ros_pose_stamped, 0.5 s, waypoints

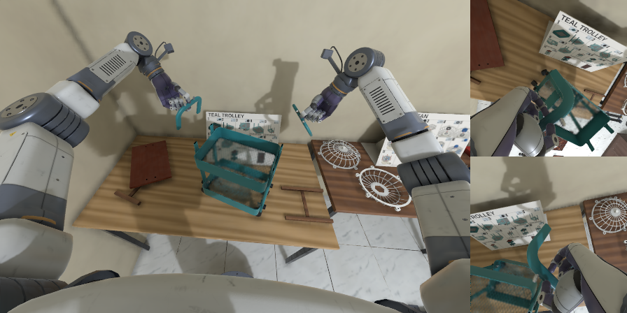R 629 -194 416, -34 68 -65, 63 -34 -69, 8, tips 18 30 107, 18 61 108, 6 45 63, -10 43 56, -22 42 51. L 621 208 455, -44 -84 -32, -25 -23 94, 6, tips 18 -32 107, 18 -60 108, 6 -45 62, -10 -43 56, -22 -42 51. Base. Head 5 49. Camera 128 6 766, 65 5 -76, 8 -100 0
right_pose: {position: {x: 0.6287, y: -0.1944, z: 0.4156}, orientation: {x: -0.819, y: -0.392, z: 0.008, w: 0.419}}
right_gripper: {position: 0.0081}
right_thumb: {thumb_x: 0.0181, thumb_y: 0.0303, thumb_z: 0.1073}
right_index: {index_x: 0.0179, index_y: 0.0613, index_z: 0.1079}
right_middle: {middle_x: 0.0062, middle_y: 0.0454, middle_z: 0.0628}
right_ring: {ring_x: -0.0099, ring_y: 0.0432, ring_z: 0.0562}
right_little: {little_x: -0.0217, little_y: 0.0418, little_z: 0.0511}
left_pose: {position: {x: 0.6207, y: 0.2081, z: 0.4551}, orientation: {x: 0.778, y: -0.241, z: -0.108, w: 0.571}}
left_gripper: {position: 0.0058}
left_thumb: {thumb_x: 0.0182, thumb_y: -0.0319, thumb_z: 0.1067}
left_index: {index_x: 0.0180, index_y: -0.0602, index_z: 0.1078}
left_middle: {middle_x: 0.0063, middle_y: -0.0453, middle_z: 0.0624}
left_ring: {ring_x: -0.0101, ring_y: -0.0432, ring_z: 0.0558}
left_little: {little_x: -0.0218, little_y: -0.0419, little_z: 0.0507}
base: {forward: 0.0000, left: 0.0000, turn_left: 0.000}
head: {pan: 0.082, tilt: 0.859}

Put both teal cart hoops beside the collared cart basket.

right_pose: {position: {x: 0.5589, y: -0.1529, z: 0.4557}, orientation: {x: -0.785, y: -0.216, z: -0.024, w: 0.580}}
right_gripper: {position: 0.0000}
right_thumb: {thumb_x: 0.0180, thumb_y: 0.0368, thumb_z: 0.1044}
right_index: {index_x: 0.0191, index_y: 0.0536, index_z: 0.1035}
right_middle: {middle_x: 0.0063, middle_y: 0.0455, middle_z: 0.0628}
right_ring: {ring_x: -0.0100, ring_y: 0.0430, ring_z: 0.0564}
right_little: {little_x: -0.0213, little_y: 0.0416, little_z: 0.0517}
left_pose: {position: {x: 0.5730, y: 0.1597, z: 0.4899}, orientation: {x: 0.684, y: -0.118, z: -0.134, w: 0.708}}
left_gripper: {position: 0.0000}
left_thumb: {thumb_x: 0.0175, thumb_y: -0.0373, thumb_z: 0.1035}
left_index: {index_x: 0.0191, index_y: -0.0532, index_z: 0.1052}
left_middle: {middle_x: 0.0063, middle_y: -0.0444, middle_z: 0.0630}
left_ring: {ring_x: -0.0104, ring_y: -0.0426, ring_z: 0.0561}
left_little: {little_x: -0.0213, little_y: -0.0414, little_z: 0.0515}
base: {forward: 0.0000, left: 0.0001, turn_left: 0.000}
head: {pan: 0.083, tilt: 0.859}
